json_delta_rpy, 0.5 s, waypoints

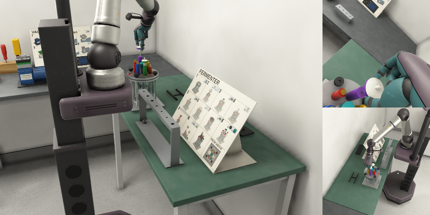R 295 446 306, 0 0 -100, -17 99 0, 22, tips 15 21 124, 14 71 125, 7 45 62, -10 43 56, -22 42 51. Base. Camera -57 -1091 711, 26 86 -43, 96 -29 0

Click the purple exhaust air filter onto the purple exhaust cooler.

{"arm": {"position": {"x": -2.8, "y": -2.0, "z": -13.0}, "rotation": {"roll": -0.2, "pitch": 0.5, "yaw": 0.0}, "grip": 0.06, "thumb": {"thumb_x": 3.2, "thumb_y": 38.3, "thumb_z": -14.1}, "index": {"index_x": 6.2, "index_y": -35.5, "index_z": -14.9}, "middle": {"middle_x": 0.0, "middle_y": -0.4, "middle_z": 0.2}, "ring": {"ring_x": -0.3, "ring_y": -0.5, "ring_z": -0.3}, "little": {"little_x": 0.4, "little_y": 0.1, "little_z": 0.0}}, "base": {"forward": -0.1, "left": 0.1, "turn_left": 0.0}}
